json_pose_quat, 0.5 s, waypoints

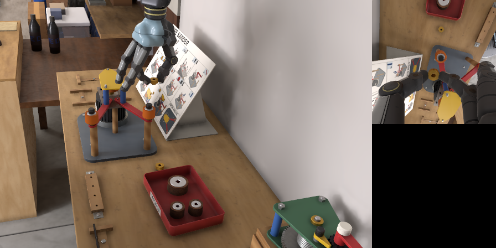R 661 -203 1090, 0 -1 -100, -89 46 0, 20, tips 0 -24 176, 30 103 173, 0 19 178, -30 95 177. Camera -220 -833 1572, 75 43 -51, 53 -84 7
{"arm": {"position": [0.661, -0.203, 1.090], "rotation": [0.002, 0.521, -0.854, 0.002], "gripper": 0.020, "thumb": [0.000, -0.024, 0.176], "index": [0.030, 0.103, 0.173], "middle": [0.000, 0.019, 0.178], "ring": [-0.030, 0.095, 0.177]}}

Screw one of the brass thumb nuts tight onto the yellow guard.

{"arm": {"position": [0.663, -0.090, 1.086], "rotation": [-0.002, 0.711, -0.703, 0.000], "gripper": 0.005, "thumb": [0.000, -0.007, 0.169], "index": [0.030, 0.108, 0.170], "middle": [0.000, -0.005, 0.167], "ring": [-0.030, 0.094, 0.177]}}
